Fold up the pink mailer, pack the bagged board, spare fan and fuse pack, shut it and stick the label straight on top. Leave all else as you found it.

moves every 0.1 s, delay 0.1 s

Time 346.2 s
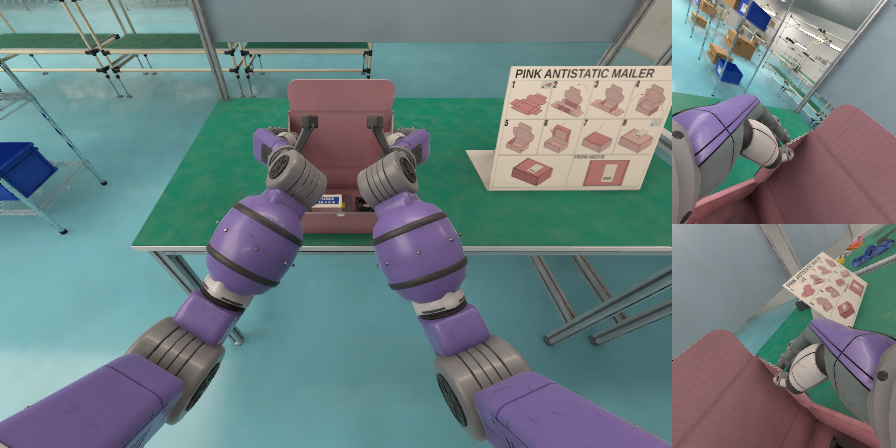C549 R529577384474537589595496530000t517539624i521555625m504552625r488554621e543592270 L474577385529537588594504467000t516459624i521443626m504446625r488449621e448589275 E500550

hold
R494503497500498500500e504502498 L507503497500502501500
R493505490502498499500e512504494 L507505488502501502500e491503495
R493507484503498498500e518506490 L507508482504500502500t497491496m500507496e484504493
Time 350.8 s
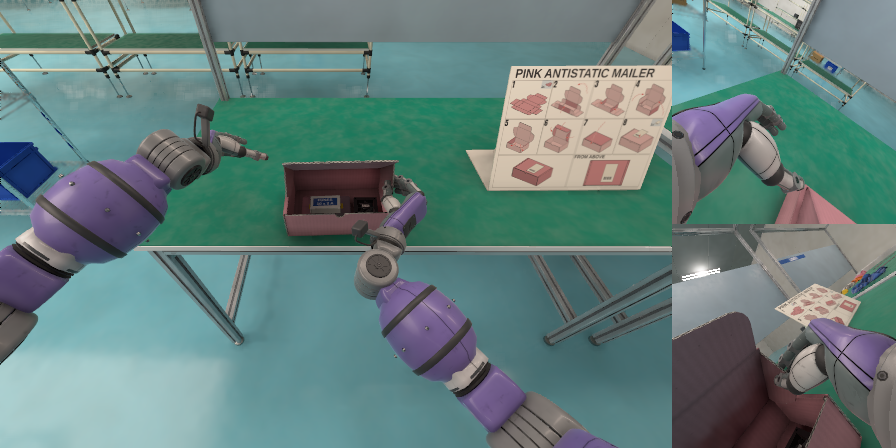C549 R530593365482513597594472521000t515538624i521554625m505551625r488554621e558598254 L451586388566557548566485427074t515498624i521408625m504409626r488408621e403563279 E500550

L541502518485514497500
Rt501512496 L552508511486512498500
L552509509487511499500
L549509507489509499500
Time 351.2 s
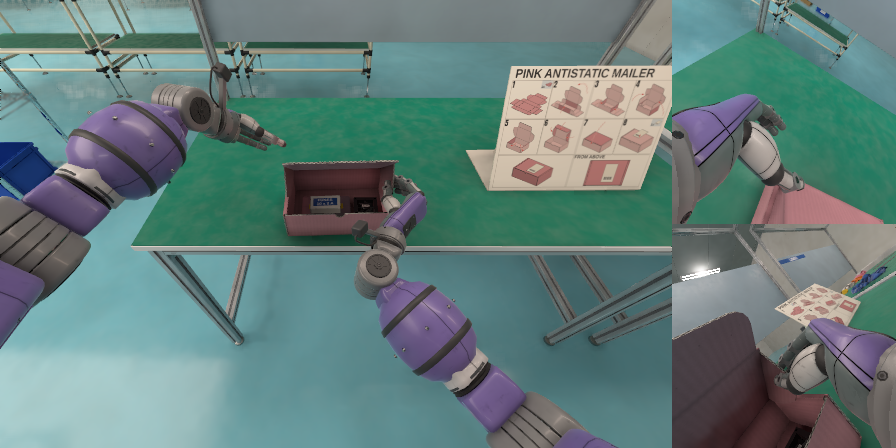C549 R530593365482513597594473521000t515538624i521554625m505551625r488554621e558598254 L465586396577561518548463420074t515498624i521408625m504409626r488408621e418554295 E500550

L545509504492507499500
L536511500
L525513496
L514515494
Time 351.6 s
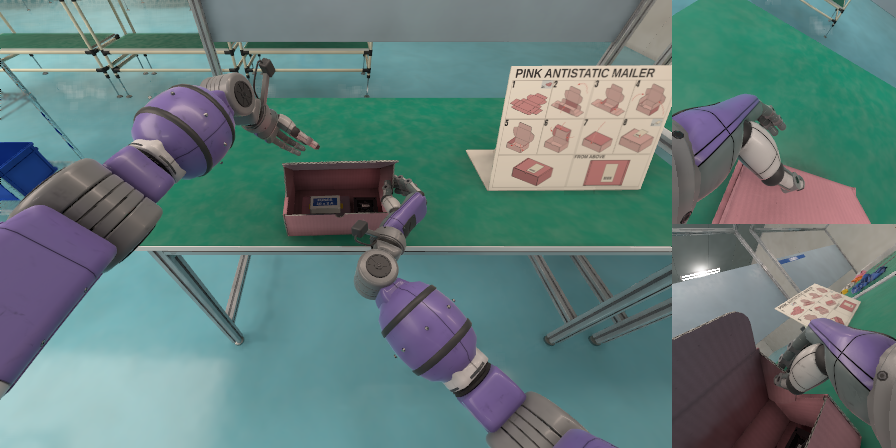C549 R530593365482513597594473521000t515538624i521554625m505551625r488554621e558598254 L483590397579561503539453421074t515498624i521408625m504409626r488408621e435550302 E500550

L507516493500500500500
L503515493
L501511495
L501506497
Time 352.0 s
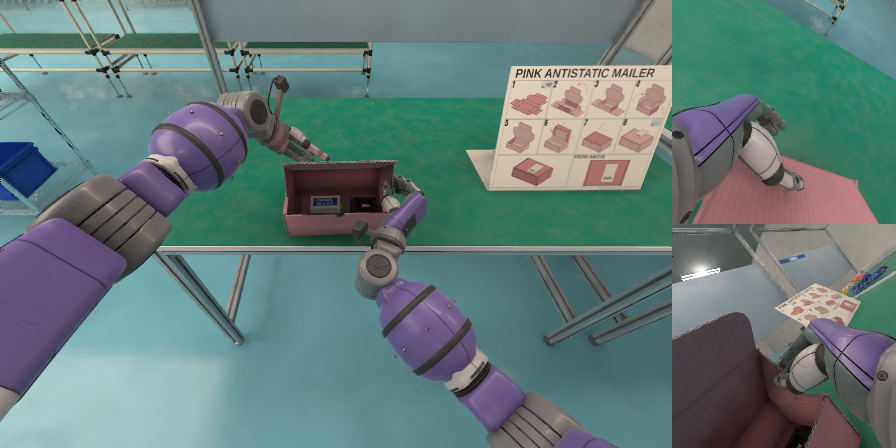C549 R530593365482513597594473521000t515538624i521554625m505551625r488554621e558598254 L487596394579562503539453421074t515498624i521408625m504409626r488408621e436554301 E500550

hold
hold
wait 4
L499500501
hold
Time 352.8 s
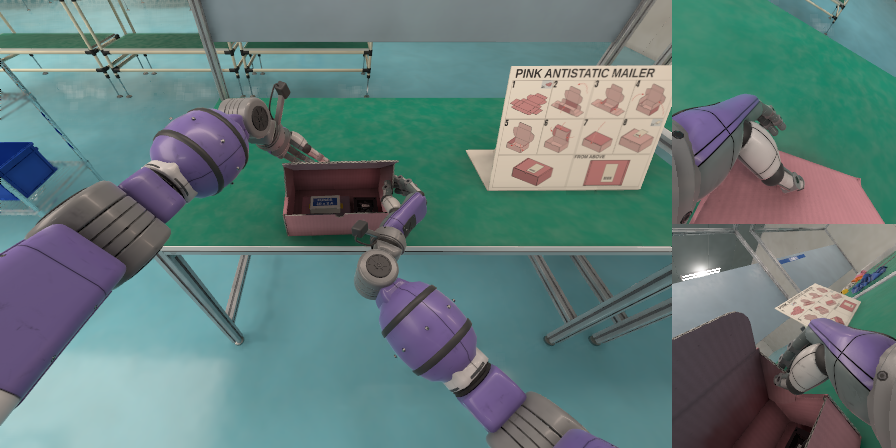C549 R530593365482513597594473521000t515538624i521554625m505551625r488554621e558598254 L488598393579562503539453421074t515498624i521408625m504409626r488408621e435555300 E500550

hold
hold
Rt500506498i499493497m500499500 L503501499499499500500
Rt500501500i500499500m500499500 L505501498
Rt500499500i500501500m500501500r500501500 L507501498499498500500e499499500
